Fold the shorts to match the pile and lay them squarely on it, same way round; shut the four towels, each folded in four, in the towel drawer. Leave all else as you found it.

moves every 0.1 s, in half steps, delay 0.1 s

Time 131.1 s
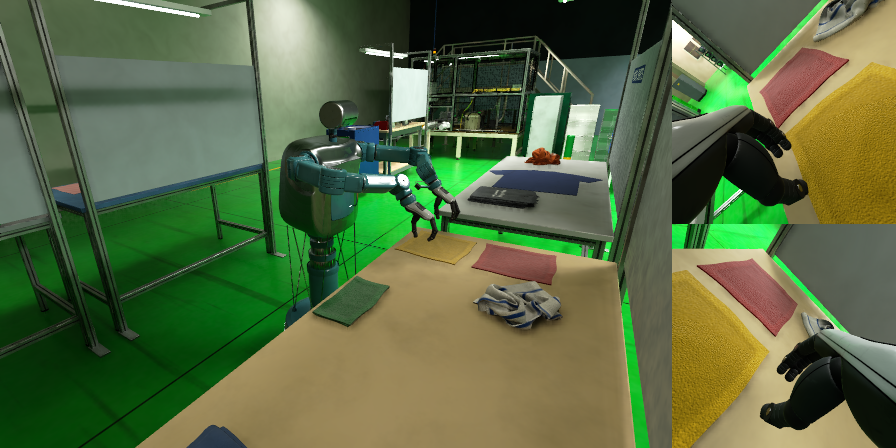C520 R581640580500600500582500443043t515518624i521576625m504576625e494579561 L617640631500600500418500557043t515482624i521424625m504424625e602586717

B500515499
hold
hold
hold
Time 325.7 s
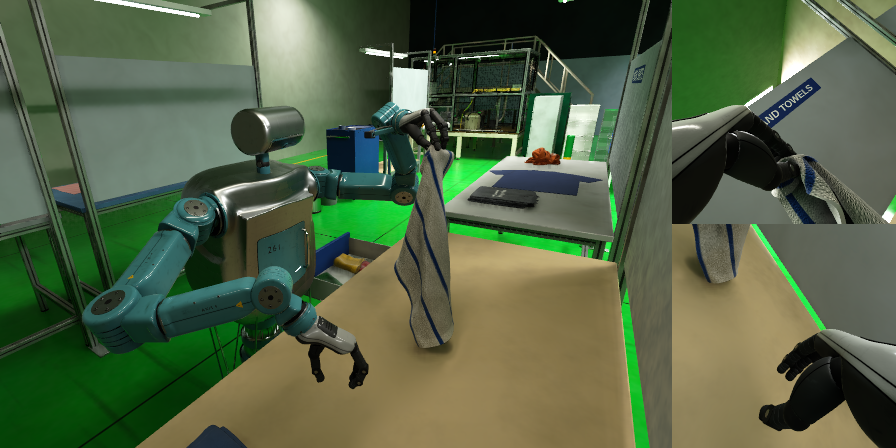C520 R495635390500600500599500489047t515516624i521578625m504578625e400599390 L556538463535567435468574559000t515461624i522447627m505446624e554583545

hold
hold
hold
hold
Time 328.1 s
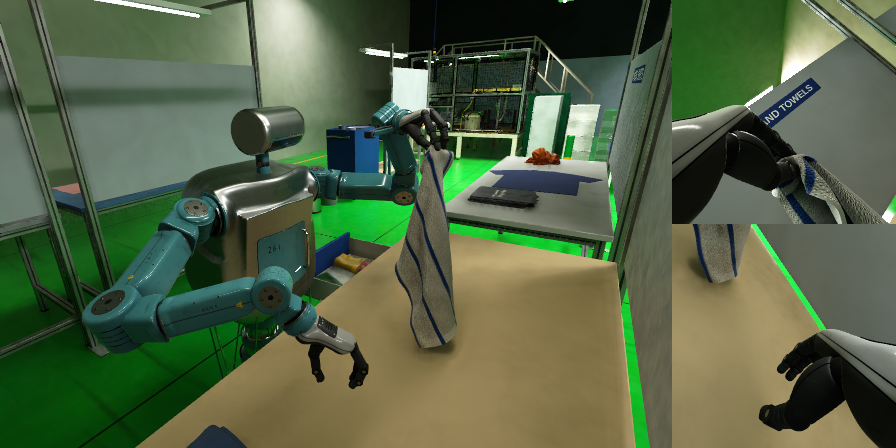C520 R495635390500600500599500489047t515516624i521578625m504578625e400599390 L556538463535567435468574559000t515461624i522447627m505446624e554583545

hold
hold
hold
hold
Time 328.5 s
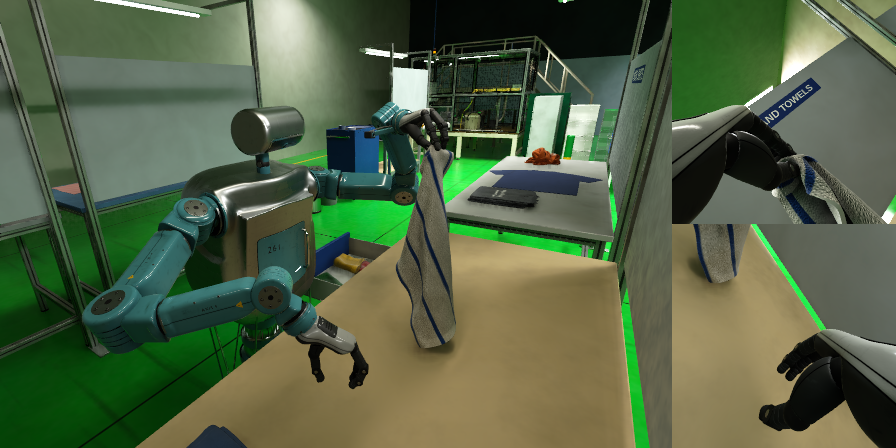C520 R495635390500600500599500489047t515516624i521578625m504578625e400599390 L556538463535567435468574559000t515461624i522447627m505446624e554583545

hold
hold
hold
hold
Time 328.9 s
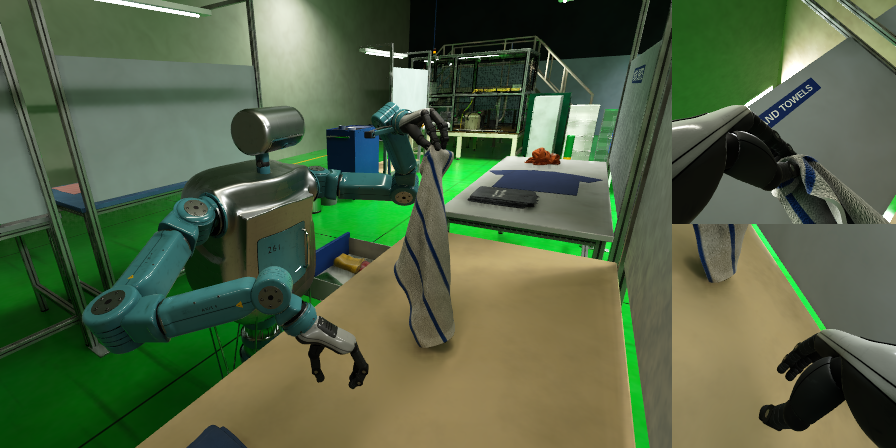C520 R495635390500600500599500489047t515516624i521578625m504578625e400599390 L556538463535567435468574559000t515461624i522447627m505446624e554583545

hold
hold
hold
hold
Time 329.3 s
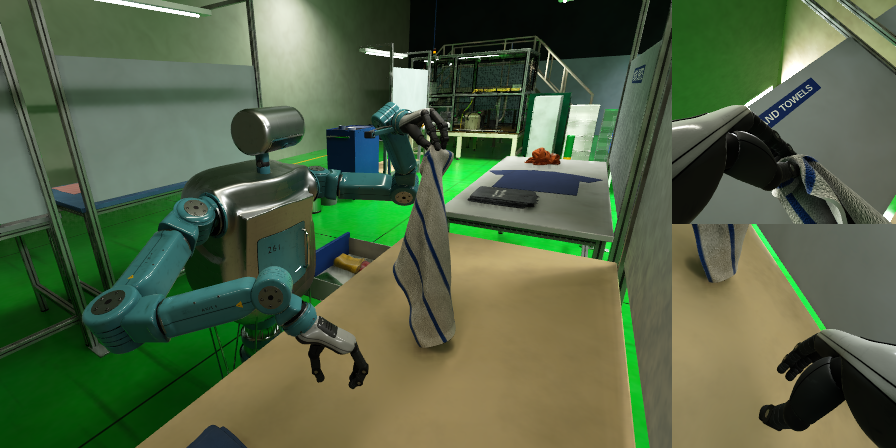C520 R495635390500600500599500489047t515516624i521578625m504578625e400599390 L556538463535567435468574559000t515461624i522447627m505446624e554583545

hold
hold
hold
hold
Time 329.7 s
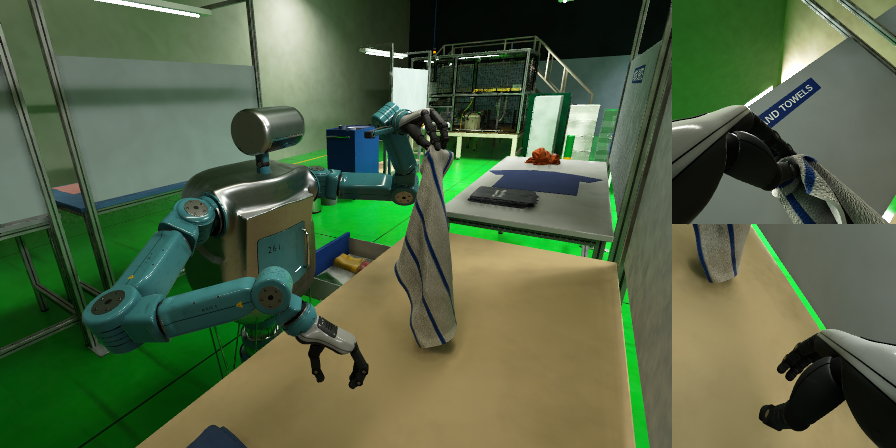C520 R495635390500600500599500489047t515516624i521578625m504578625e400599390 L556538463535567435468574559000t515461624i522447627m505446624e554583545

hold
hold
hold
hold
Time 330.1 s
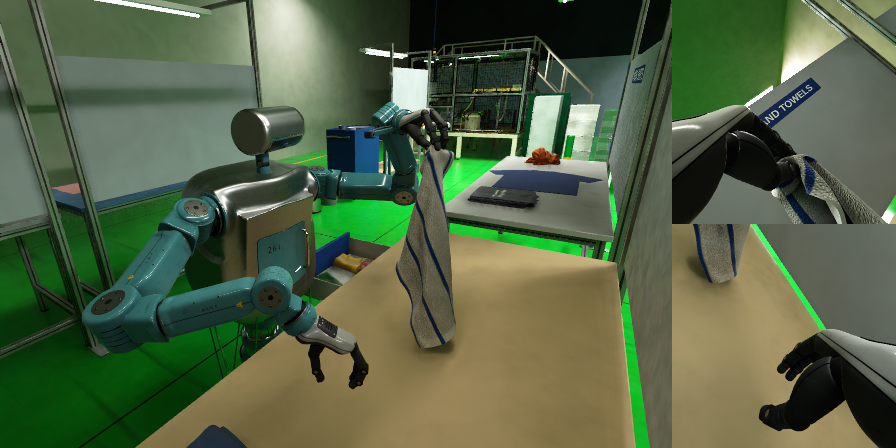C520 R495635390500600500599500489047t515516624i521578625m504578625e400599390 L556538463535567435468574559000t515461624i522447627m505446624e554583545

hold
hold
hold
hold
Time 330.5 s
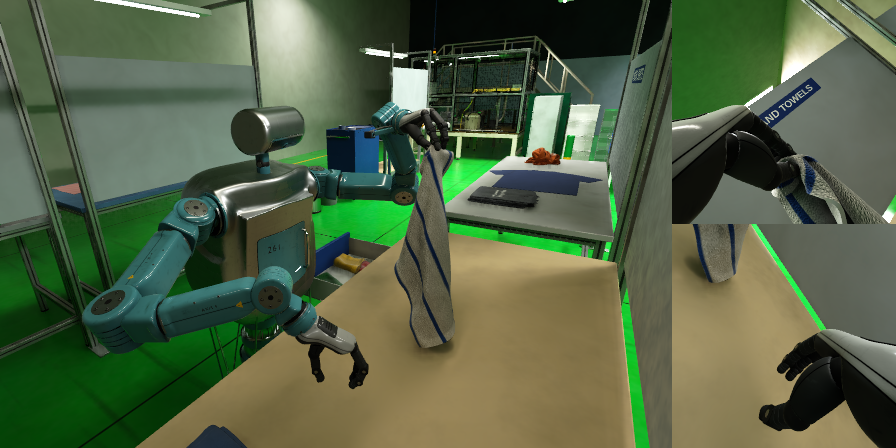C520 R495635390500600500599500489047t515516624i521578625m504578625e400599390 L556538463535567435468574559000t515461624i522447627m505446624e554583545

hold
hold
hold
hold
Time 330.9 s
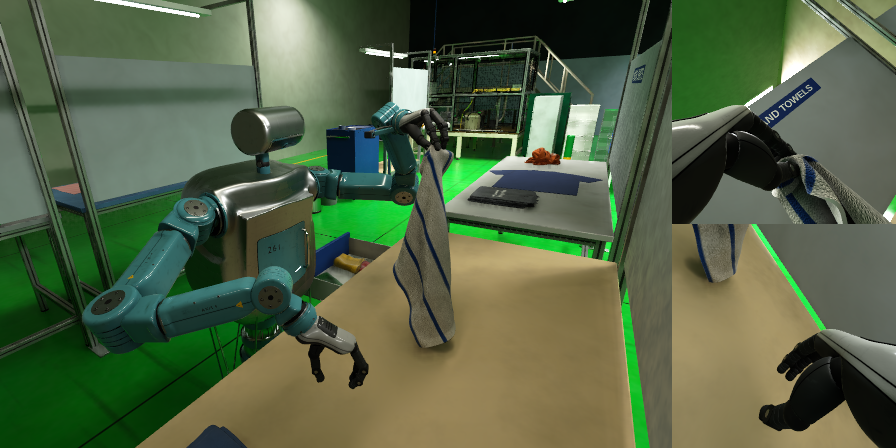C520 R495635390500600500599500489047t515516624i521578625m504578625e400599390 L556538463535567435468574559000t515461624i522447627m505446624e554583545

hold
hold
hold
hold
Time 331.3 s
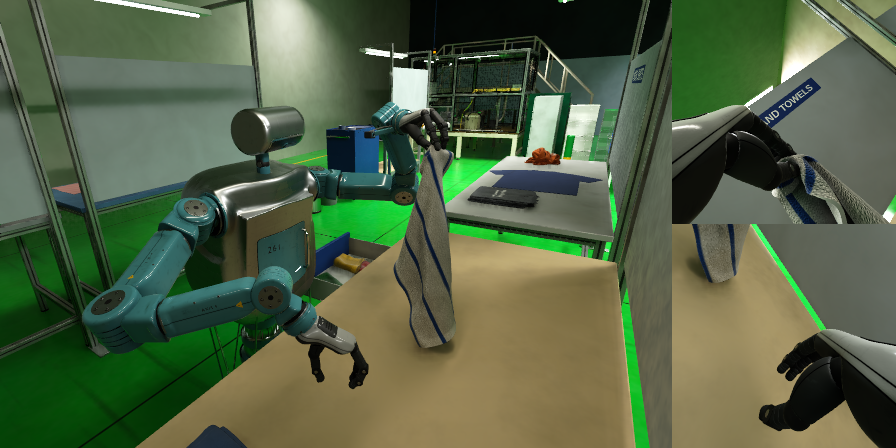C520 R495635390500600500599500489047t515516624i521578625m504578625e400599390 L556538463535567435468574559000t515461624i522447627m505446624e554583545

hold
hold
hold
hold
R510496513495500498500
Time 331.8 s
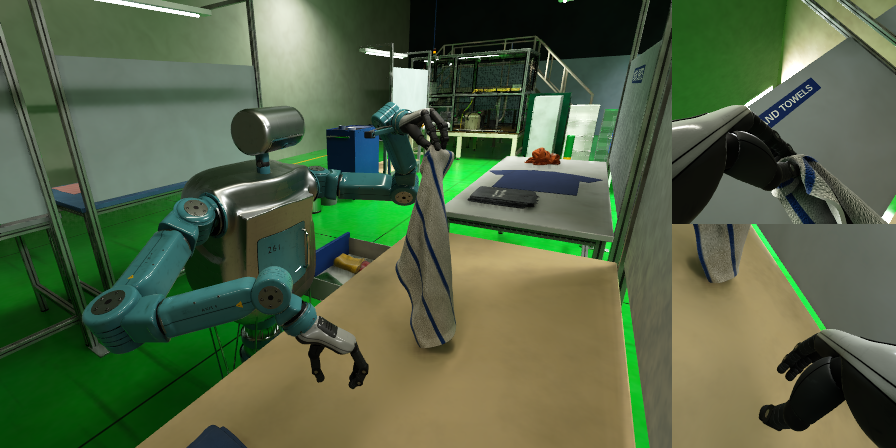C520 R495635390500600500599500489047t515516624i521578625m504578625e400599390 L556538463535567435468574559000t515461624i522447627m505446624e554583545

R524494528490500498500
R534492539488500497500
R541492545485500496500
R546490551480500496500
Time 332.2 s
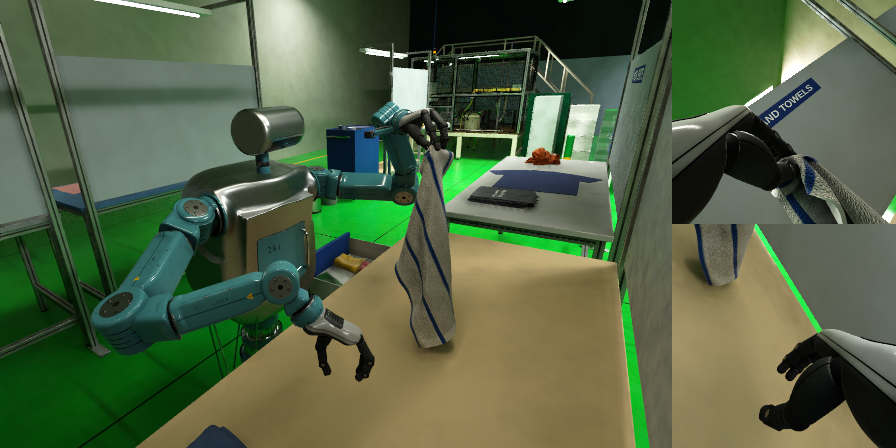C520 R499634395501600494599498489047t515516624i521578625m504578625e404600390 L556538463535567435468574559000t515461624i522447627m505446624e554583545

R552488560478500495500
R559488565475500494500
R564488567472500493500
R570488565472500491500
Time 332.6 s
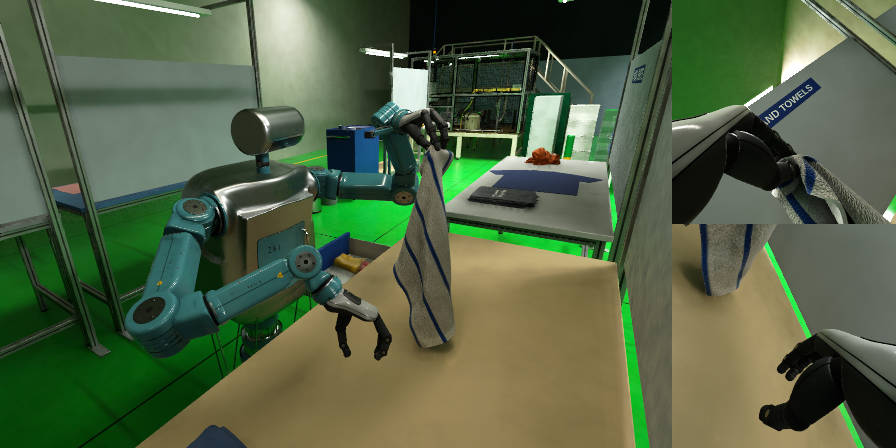C520 R512631408505597476599492490047t515516624i521578625m504578625e424605393 L556538463535567435468574559000t515461624i522447627m505446624e554583545

R573490563470500492500e597506534
R573494557471496494500e592498537
R572494550471490496500
R569496545475482498500
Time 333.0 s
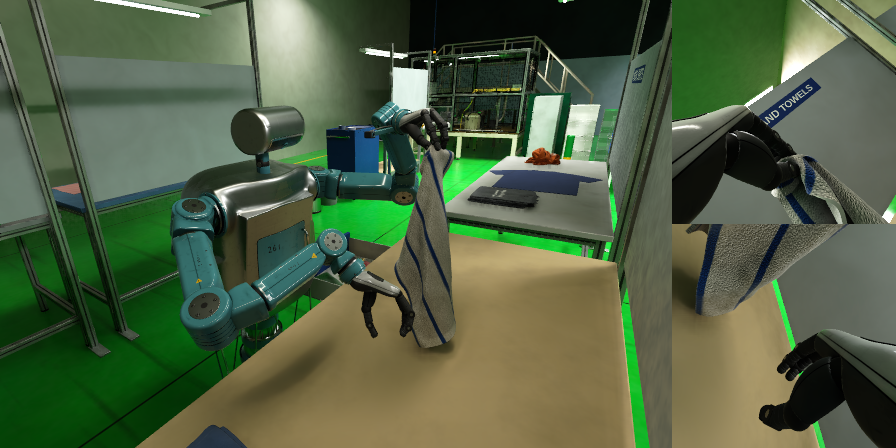C520 R525629419510590458599486492047t515516624i521578625m504578625e439605399 L556538463535567435468574559000t515461624i522447627m505446624e554583545

R568496541478476499500
R564496539480472500500
R563496537480472500500
R563496532478472501500
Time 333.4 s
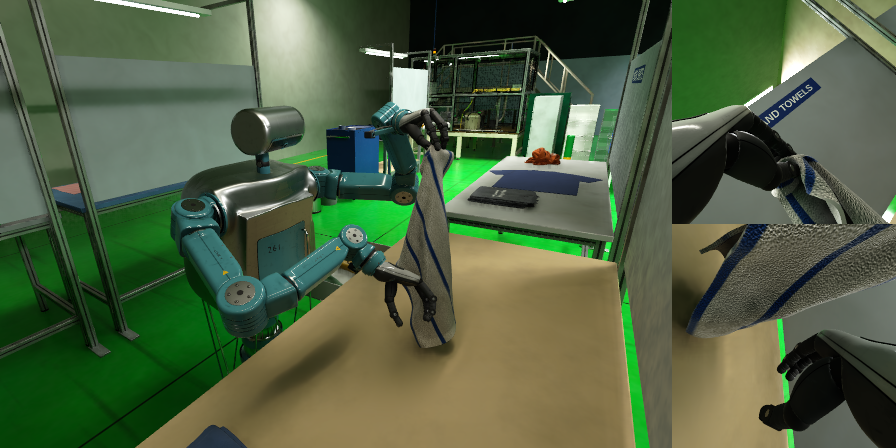C520 R540628427518582446598485510047t515516624i521578625m504578625e451604406 L556538463535567435468574559000t515461624i522447627m505446624e554583545

R563498532478472501500
R563498530478472501500e536478525
R561500527480472500500
R558498521481474502500
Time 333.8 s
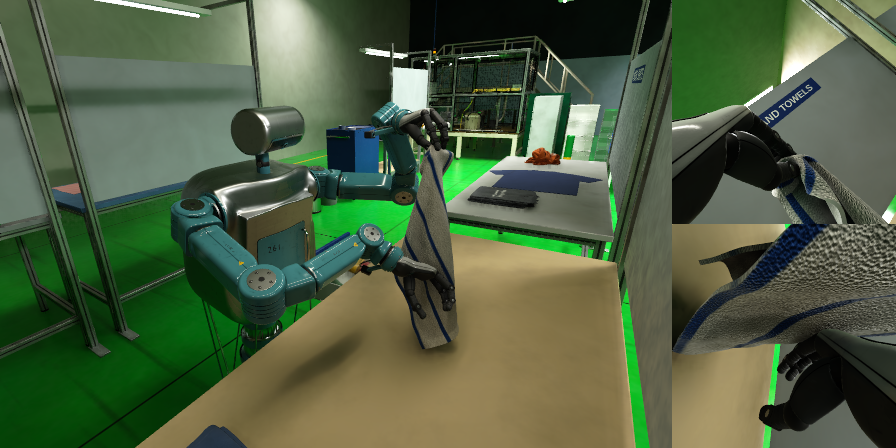C520 R554627434529573438594490532047t515516624i521578625m504578625e460600412 L556538463535567435468574559000t515461624i522447627m505446624e554583545

R553500519483476501500
R545500517485478500500
R538500511487482501500
R532500507489486501500
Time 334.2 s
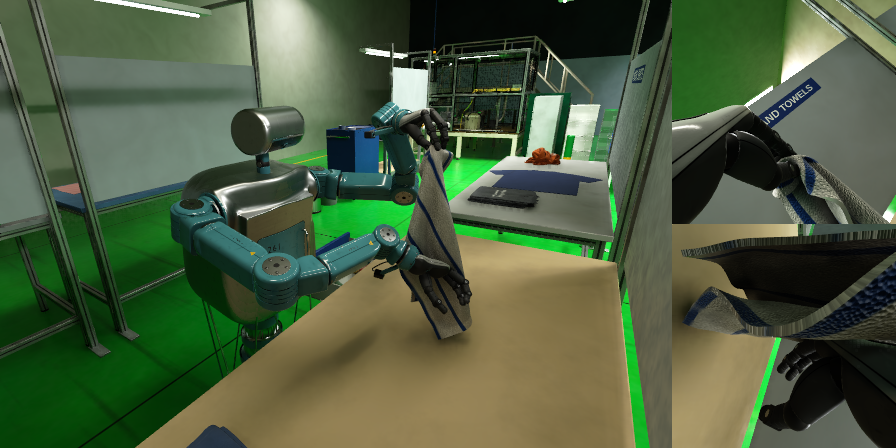C520 R566627438539565435587496549047t515516624i521578625m504578625e466597417 L556538463535567435468574559000t515461624i522447627m505446624e554583545

R527500505491488500500
R514500502
hold
R500500500
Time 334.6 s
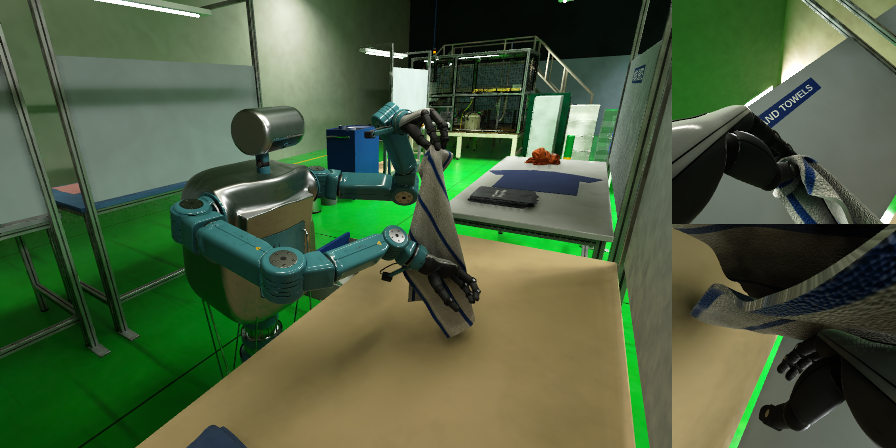C520 R571627439544561434583500556047t515516624i521578625m504578625e469595420 L556538463535567435468574559000t515461624i522447627m505446624e554583545

hold
hold
hold
hold
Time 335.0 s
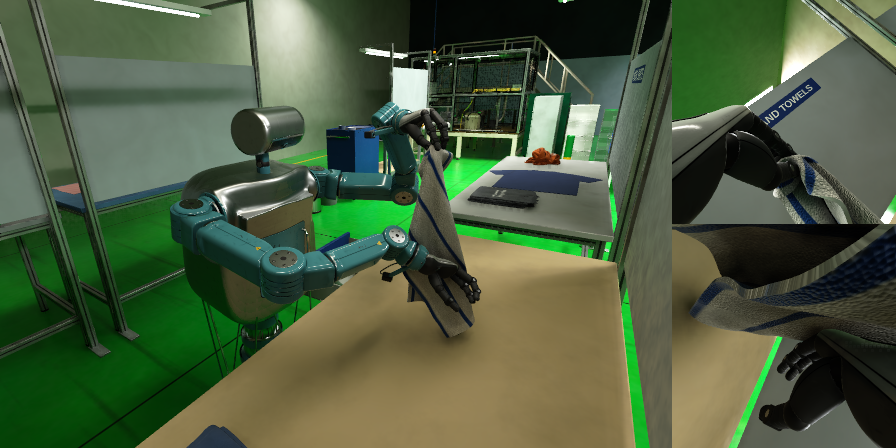C520 R572627439544561435583500556047t515516624i521578625m504578625e469595420 L556538463535567435468574559000t515461624i522447627m505446624e554583545

hold
hold
hold
hold
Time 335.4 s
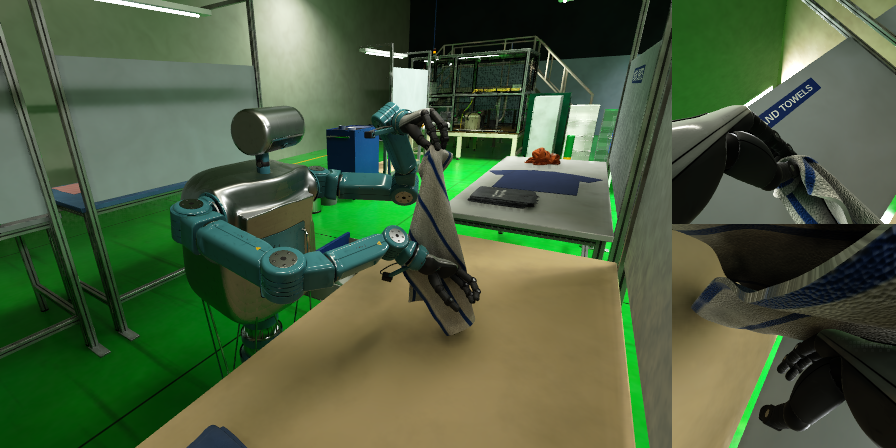C520 R571627439544561435583500556047t515516624i521578625m504578625e469596420 L556538463535567435468574559000t515461624i522447627m505446624e554583545

hold
hold
hold
hold
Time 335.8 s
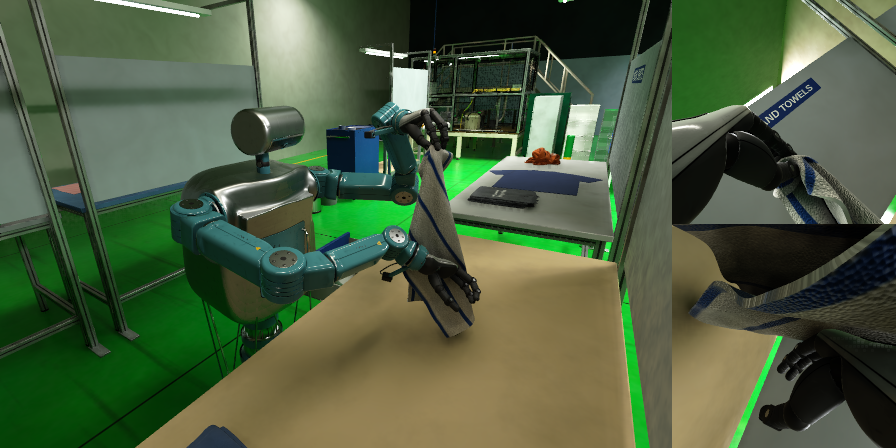C520 R571627439544561435583500556047t515516624i521578625m504578625e469596420 L556538463535567435468574559000t515461624i522447627m505446624e554583545

hold
hold
hold
hold
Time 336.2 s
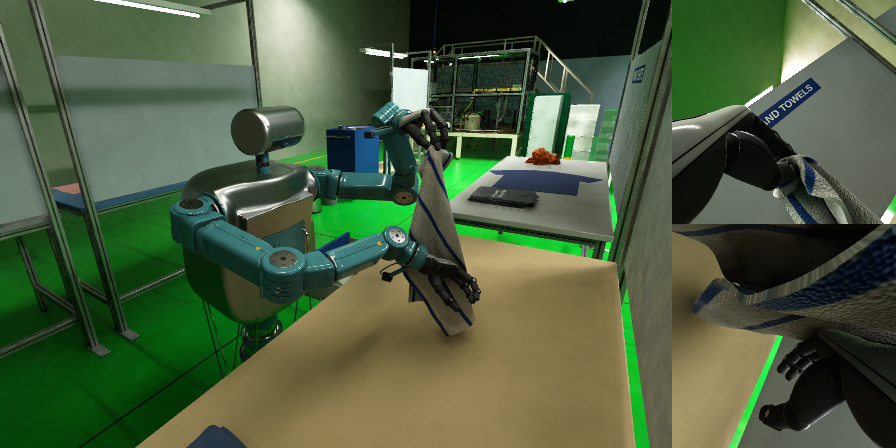C520 R571627439544561435583500556047t515516624i521578625m504578625e469596420 L556538463535567435468574559000t515461624i522447627m505446624e554583545

hold
R485500496500498500500
R469498490500496500500
R455496483500496500500
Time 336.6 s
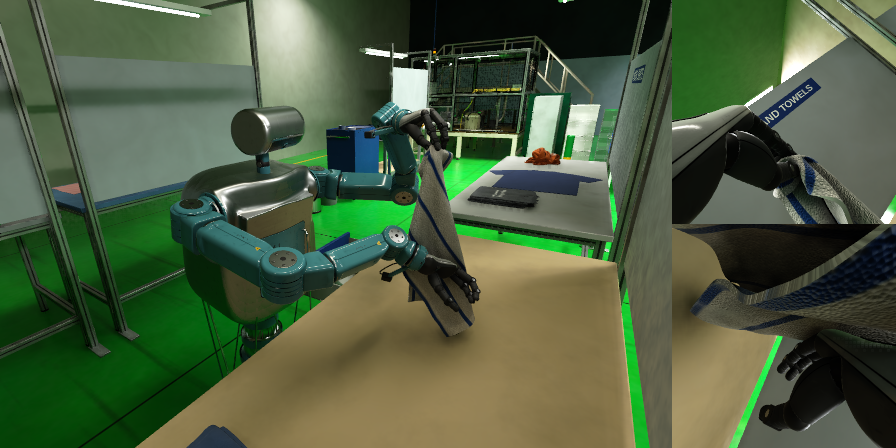C520 R569627439545561435582500557047t515516624i521578625m504578625e466596417 L556538463535567435468574559000t515461624i522447627m505446624e554583545

R447496481500494500500
R436496481500494500500e451496448
R429496484501492502500
R423496491501492502500
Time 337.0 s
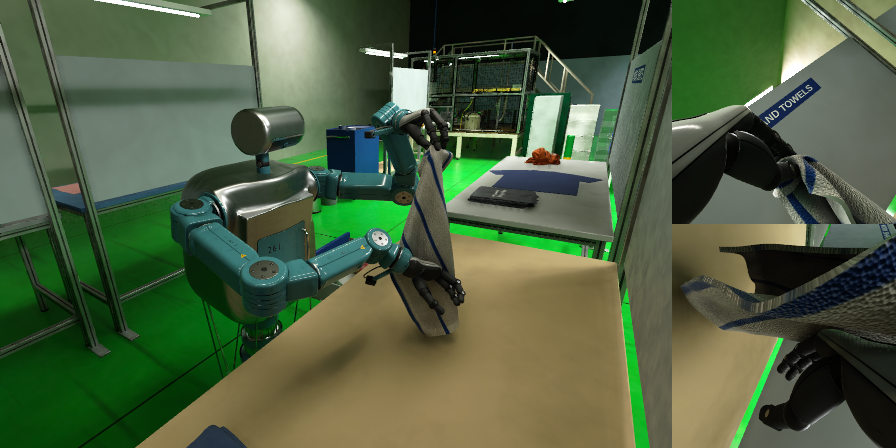C520 R559626436547561437580500560047t515516624i521578625m504578625e459596409 L556538463535567435468574559000t515461624i522447627m505446624e554583545

R421498501500492500500
R423498518500488500500
R427498534501484502500
R435500545501480502500
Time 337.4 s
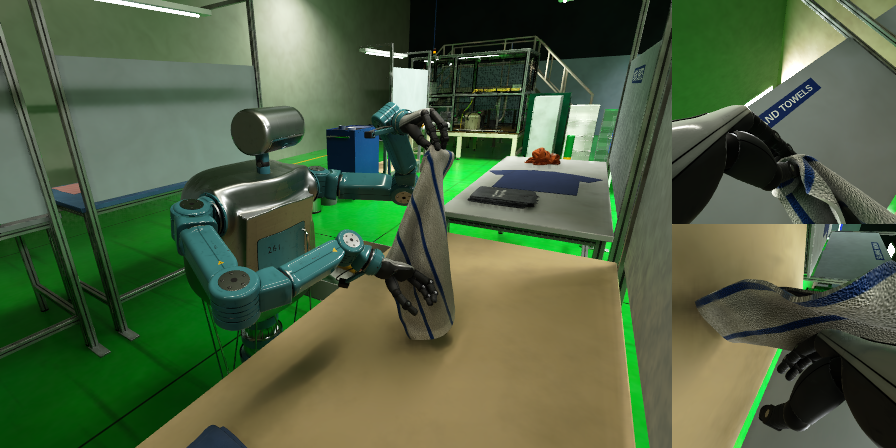C520 R543625436552561440575500566047t515516624i521578625m504578625e447597400 L556538463535567435468574559000t515461624i522447627m505446624e554583545

R442502556500478500500
R444502561500476500500
R447502562501474502500e485496492
R453502561501474502500e490494493
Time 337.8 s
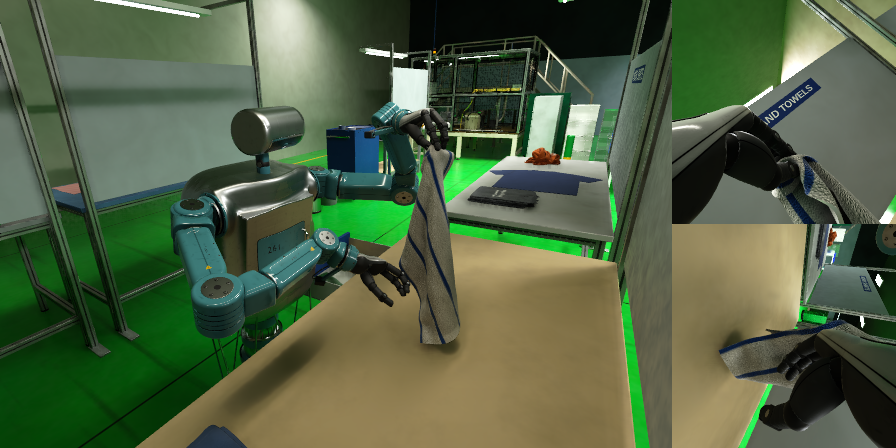C520 R531625447561561449564500577047t515516624i521578625m504578625e441598397 L556538463535567435468574559000t515461624i522447627m505446624e554583545

R460502561500472500500e495496498
R477504564500472500500
R493504565500472500500
R506504561500476500500
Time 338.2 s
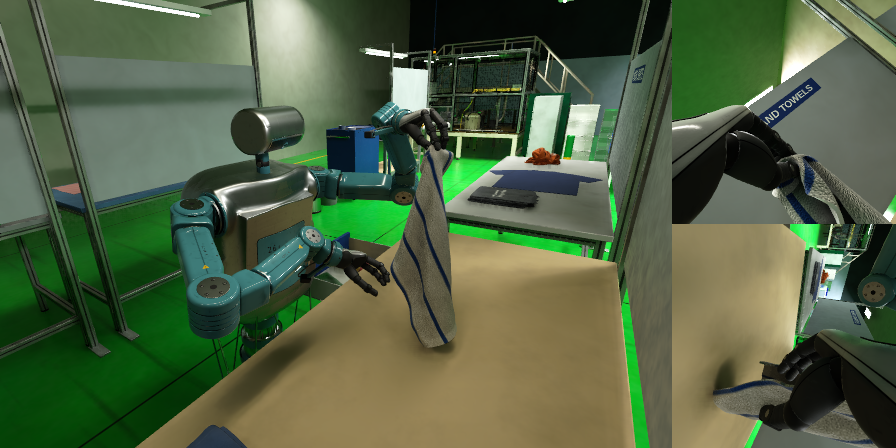C520 R523626461569561462548500588047t515516624i521578625m504578625e440597397 L556538463535567435468574559000t515461624i522447627m505446624e554583545

R512504554500480500500
R514504544500484500500
R512502532500488500500
R508502518
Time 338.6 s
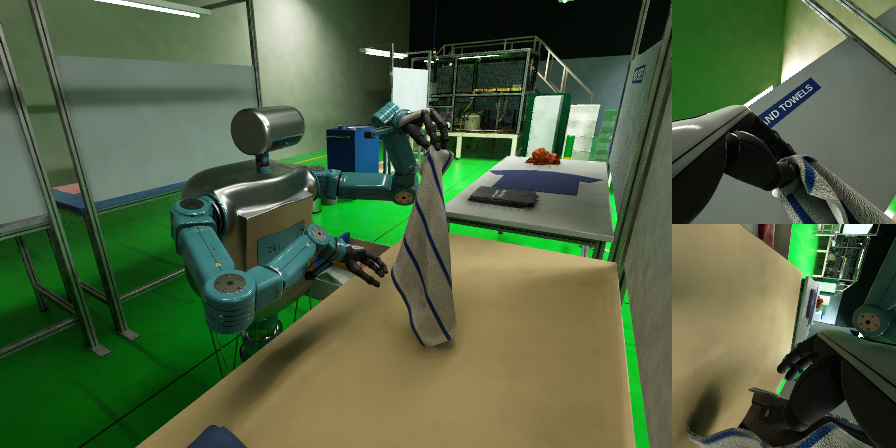C520 R525627473574561473534500594047t515516624i521578625m504578625e447598400 L556538463535567435468574559000t515461624i522447627m505446624e554583545

hold
hold
hold
hold
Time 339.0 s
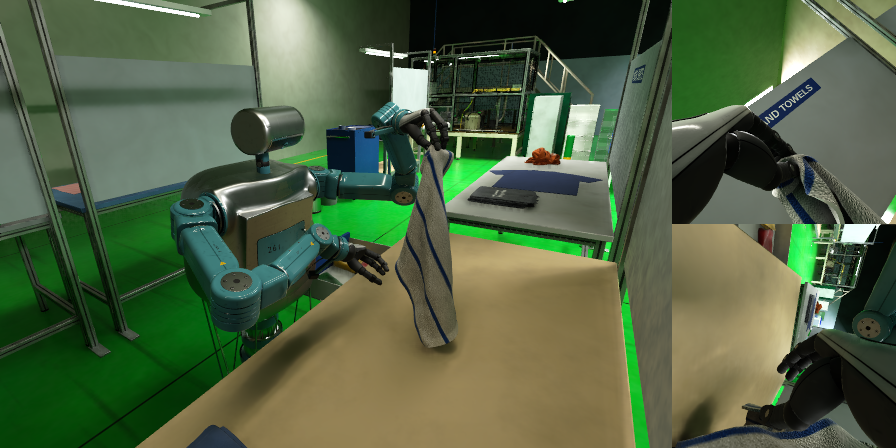C520 R526627475575561475531500595047t515516624i521578625m504578625e448598401 L556538463535567435468574559000t515461624i522447627m505446624e554583545

hold
hold
hold
hold
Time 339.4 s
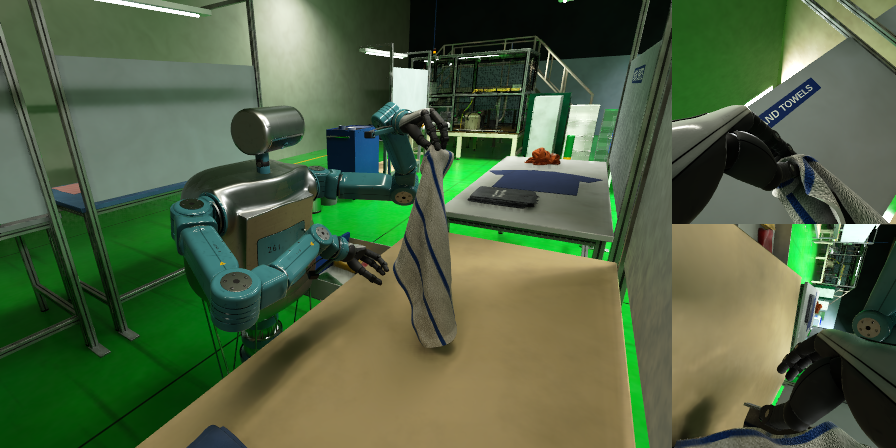C520 R526627475575561475531500595047t515516624i521578625m504578625e448598401 L556538463535567435468574559000t515461624i522447627m505446624e554583545

hold
hold
hold
hold
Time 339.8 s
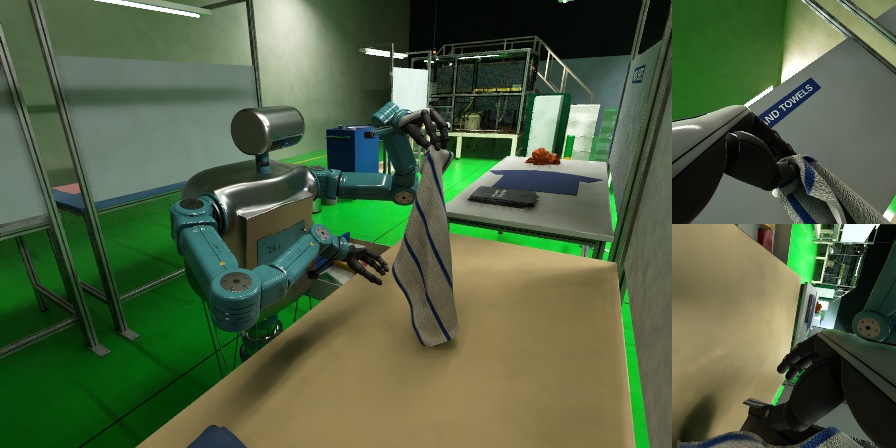C520 R526627475575561475531500595047t515516624i521578625m504578625e448598401 L556538463535567435468574559000t515461624i522447627m505446624e554583545

hold
hold
hold
hold
